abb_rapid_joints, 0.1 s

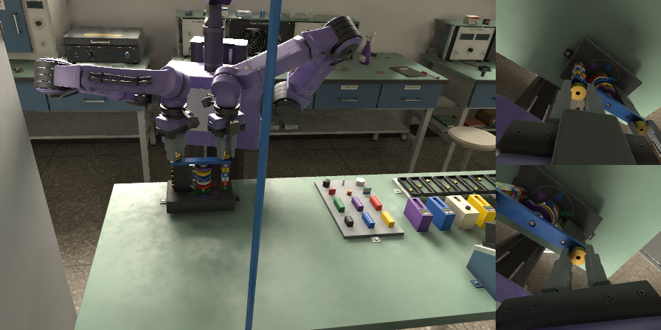R joints 115 38 90 126 79 111 -6, 330 -70 167, 0 -1 -100, 85 -53 0, 23. L joints 156 29 57 131 -18 -78 131, 302 72 167, 0 0 -100, 59 -81 -1, 23. Torso joints 621. Base. Camera 1267 162 698, -86 -2 -51, -6 100 5
T_ROB_R: MoveAbsJ [114.9,38.2,89.7,126.4,78.7,110.8,-5.5], vmax, fine, tool0;
T_ROB_R: g_MoveTo 23.3;
T_ROB_L: MoveAbsJ [155.8,29.3,57.2,131.1,-17.7,-78.3,131.3], vmax, fine, tool0;
T_ROB_L: g_MoveTo 23.4;
Set_torso [620.9];
Set_base [0.0,0.0,0.0];

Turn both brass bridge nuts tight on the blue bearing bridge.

T_ROB_R: MoveAbsJ [112.9,38.2,91.5,126.3,77.1,112.5,20.0], vmax, fine, tool0;
T_ROB_R: g_MoveTo 0.3;
T_ROB_L: MoveAbsJ [145.8,33.8,65.7,131.2,-22.7,-85.7,103.0], vmax, fine, tool0;
T_ROB_L: g_MoveTo 0.3;
